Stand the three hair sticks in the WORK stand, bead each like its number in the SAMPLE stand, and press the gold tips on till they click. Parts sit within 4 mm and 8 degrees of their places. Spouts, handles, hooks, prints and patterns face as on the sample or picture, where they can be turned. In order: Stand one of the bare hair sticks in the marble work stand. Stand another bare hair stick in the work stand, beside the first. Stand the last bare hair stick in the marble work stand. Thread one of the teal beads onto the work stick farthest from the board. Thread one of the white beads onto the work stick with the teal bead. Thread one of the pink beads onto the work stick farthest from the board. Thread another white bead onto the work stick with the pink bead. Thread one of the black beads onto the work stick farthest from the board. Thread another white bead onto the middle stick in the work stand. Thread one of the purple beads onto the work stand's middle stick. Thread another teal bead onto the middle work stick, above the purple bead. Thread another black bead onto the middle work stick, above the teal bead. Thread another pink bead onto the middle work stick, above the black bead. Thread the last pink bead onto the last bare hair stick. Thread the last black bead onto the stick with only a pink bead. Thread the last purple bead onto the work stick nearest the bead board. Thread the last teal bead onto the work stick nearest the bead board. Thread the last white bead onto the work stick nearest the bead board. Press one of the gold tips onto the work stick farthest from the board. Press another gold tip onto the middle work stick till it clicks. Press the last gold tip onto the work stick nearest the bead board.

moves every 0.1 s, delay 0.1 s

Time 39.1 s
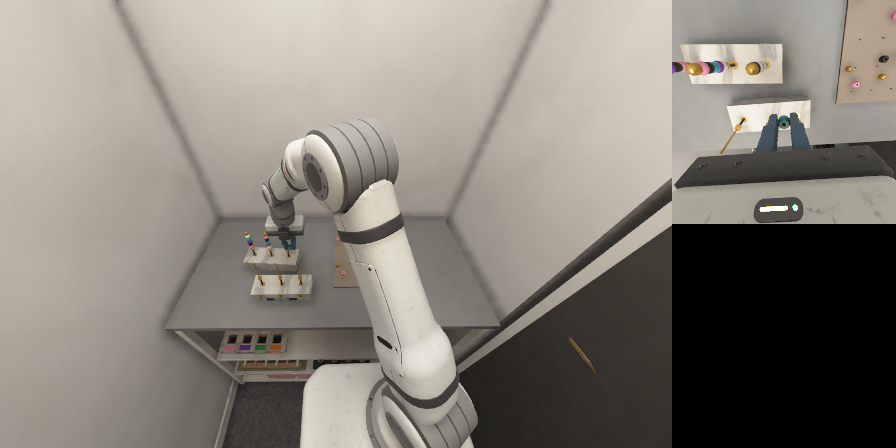C543 R455643377500600501600500503015e501533315

R453490474
R456494476
R467500482
R479505488
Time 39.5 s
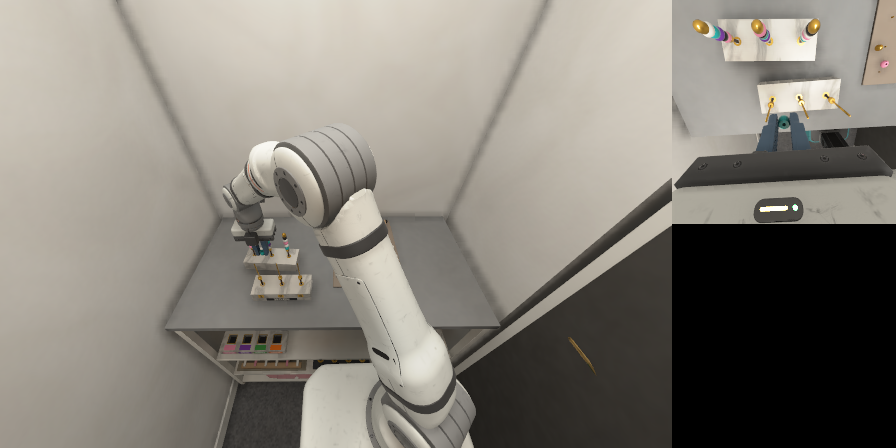C543 R436640366500600500600500504015e494534311

R490504494
hold
hold
hold
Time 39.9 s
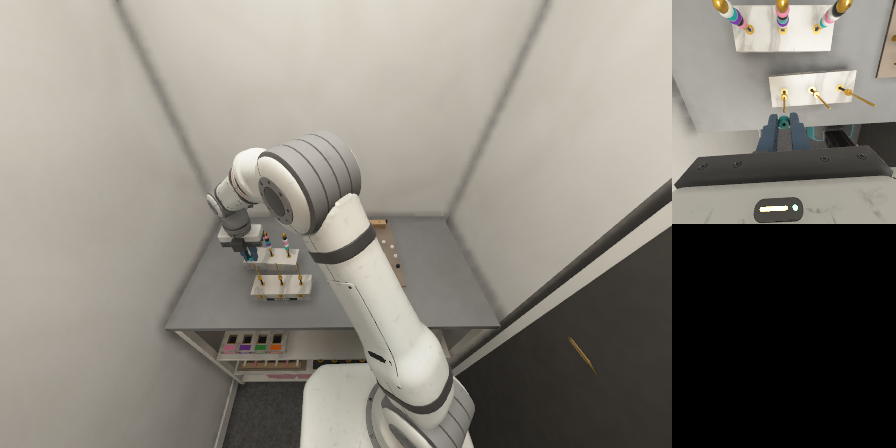C543 R432641364500600500600500504015e492535310

hold
R500508500
R500514501
R500514501
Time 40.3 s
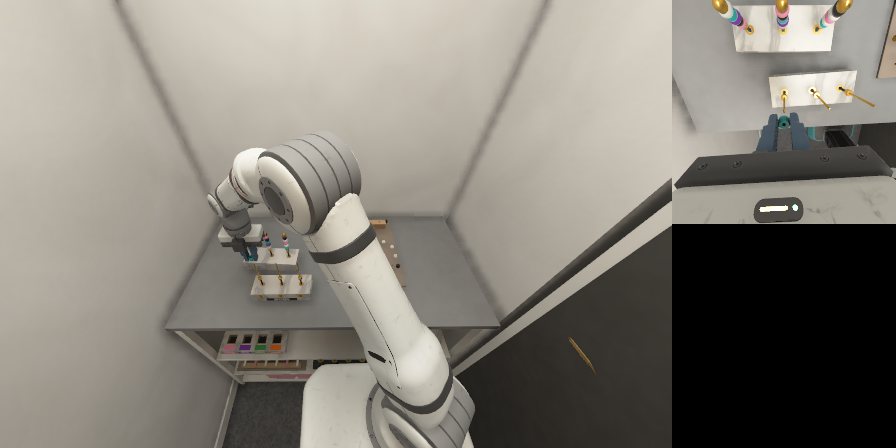C543 R432643364500600500600500503015e491536311

R500510500
R501508499
R500509500
R500516500
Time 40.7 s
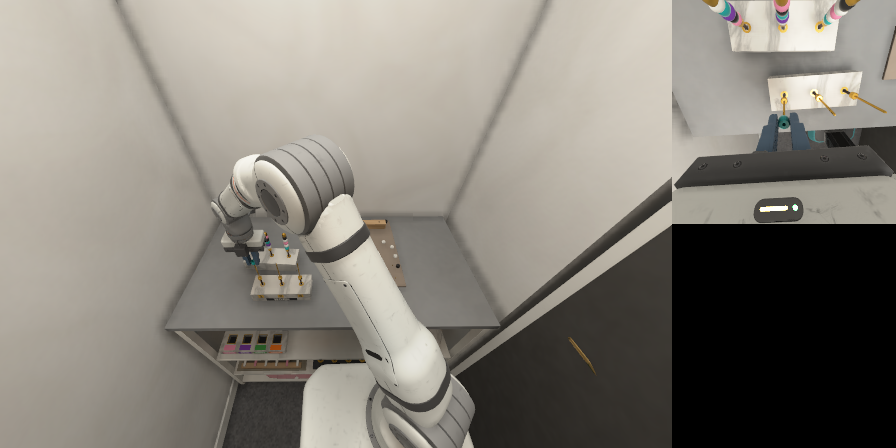C543 R433648364500600500600500503015e490537313

R500524500
R500529500
R500531500
R501529500
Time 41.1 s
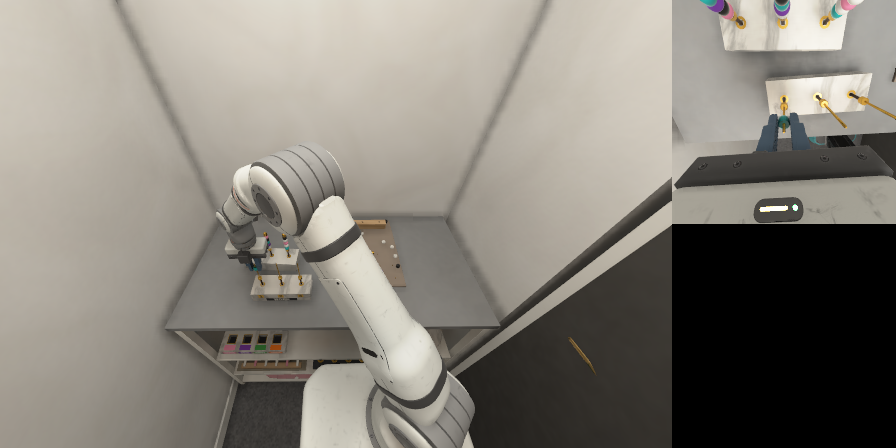C543 R432658364500600500600500503015e486542316

R501524500
R500514500
hold
hold
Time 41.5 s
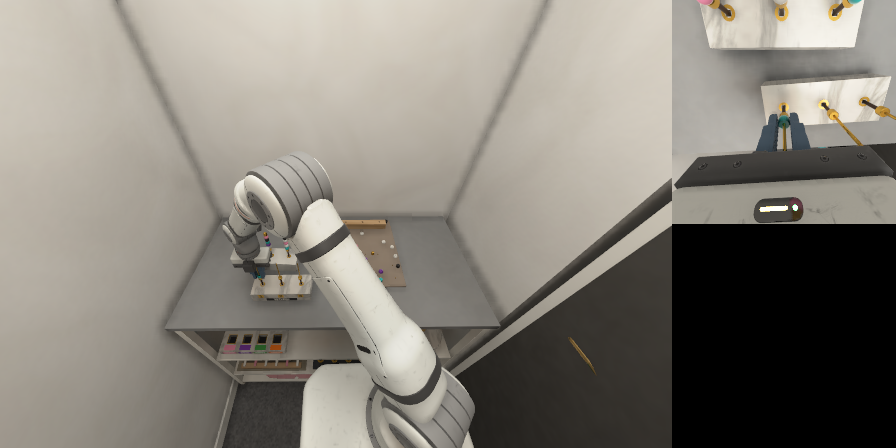C543 R433667364500600500600500503015e484545318

hold
R500500500500500500507
hold
hold
hold
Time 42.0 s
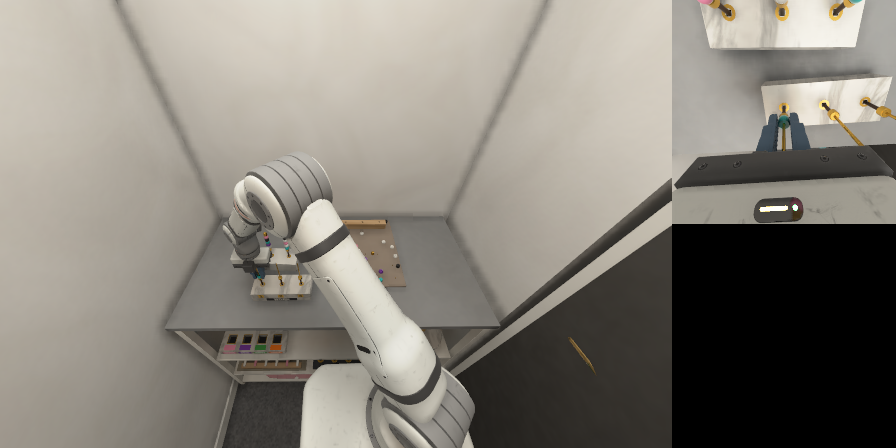C543 R433667364500600500600500503022e483545318

R500497500
R500485500
R500472500
R500461500
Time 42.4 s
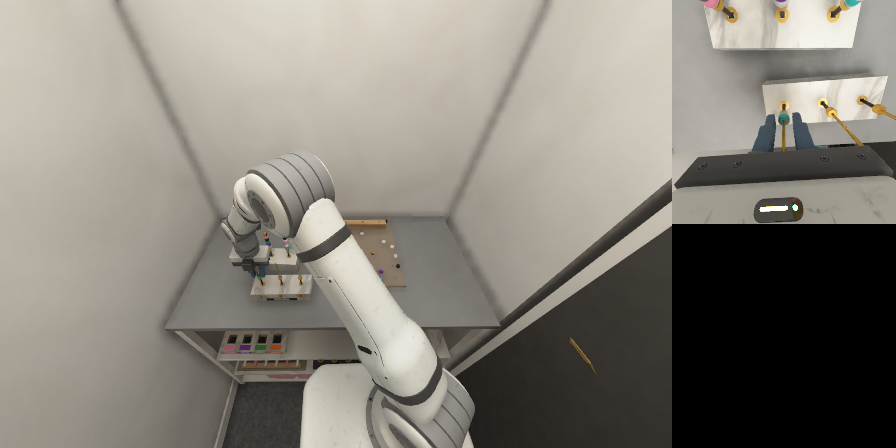C543 R433661364500600500600500503022e486542316

R502457500500500500504
R509459506
R519466514
R531481523
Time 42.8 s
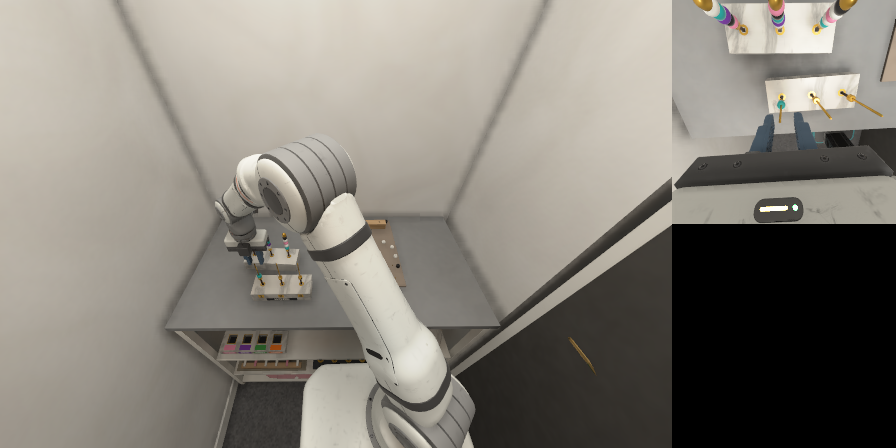C543 R436644367500600500600500504026e493535312

R540494530
R544504533
R545507534
R544512532
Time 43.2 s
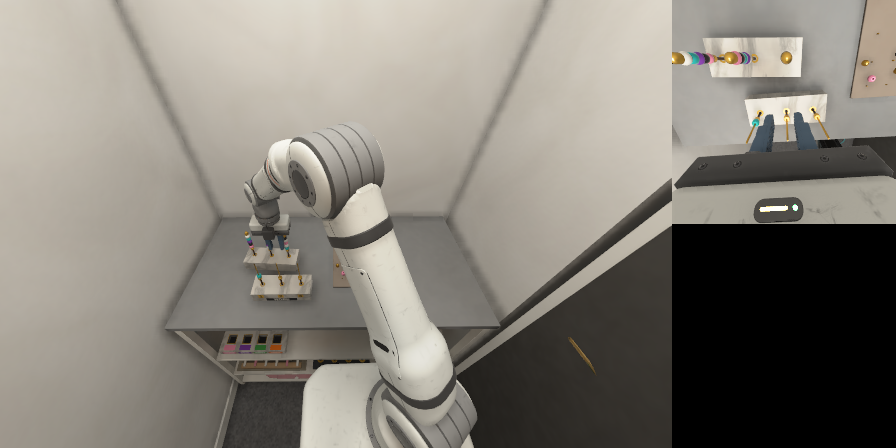C543 R454644380499600500600501503026e501534318

R543515532
R543517532
R543516532
R543517531
